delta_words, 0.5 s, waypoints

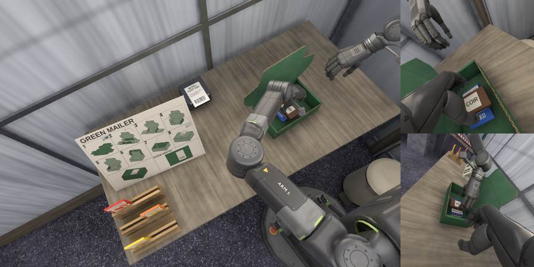R 452 841 575, -7 100 -2, -98 -7 -19, 42, tips 15 19 125, 21 75 125, 4 75 125, -12 76 121, -27 78 109. L 282 932 503, 0 100 0, -82 0 -57, 76, tips 15 -2 124, 21 -92 125, 4 -93 125, -12 -92 122, -28 -94 108. Base. Camera 1008, -11 92 39, 99 11 0

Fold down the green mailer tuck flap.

R right 0 tipaway 0 open 1t500500500i500500500m500500500r500500500l500500500 L right 4 up 33 near 3 ccw 5 close 1t500500500i500500500m500501500r500500500l500501500 B500500500
